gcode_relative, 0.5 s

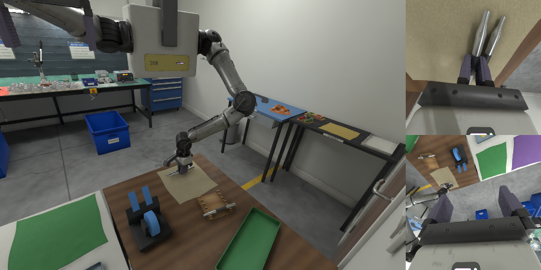R 530 -341 616, 0 0 -100, 0 -100 0, 94. L 270 11 27, 0 0 -100, -99 -14 0, 14. Base. Camera 938 -286 644, -75 45 -48, 47 88 8

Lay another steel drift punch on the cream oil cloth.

T2 G91 G1 X-0.3 Y0.5 Z-10.7 A0.0 B0.0 C0.2 S0.1
